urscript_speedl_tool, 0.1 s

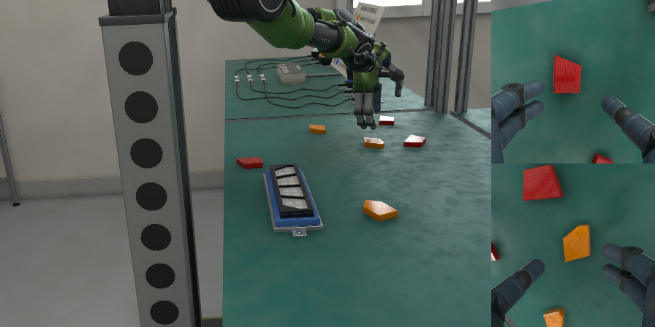R 296 335 1257, 21 94 26, -46 33 -82, 58, tips 0 -38 146, 12 37 146, -12 37 146. L 376 335 1468, 30 95 10, 92 -26 -31, 58, tips 0 38 145, 12 -37 146, -12 -37 146. Base. Camera 420, -2 34 94, 100 5 0

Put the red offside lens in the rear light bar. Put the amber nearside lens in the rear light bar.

speedl(in_tool([-0.003, -0.041, 0.146, -0.93, -0.17, -0.02]), a=5) # right
rq_move(138) # right
set_thumb([0.000, 0.000, 0.000]) # right
set_index([0.000, 0.000, 0.000]) # right
set_middle([0.000, 0.000, 0.000]) # right
speedl(in_tool([0.033, 0.019, 0.146, 0.78, -0.49, -0.03]), a=5) # left
rq_move(137) # left
set_thumb([0.000, 0.000, 0.000]) # left
set_index([0.000, 0.000, 0.000]) # left
set_middle([0.000, 0.000, 0.000]) # left
set_base([0.000, 0.000, 0.00])
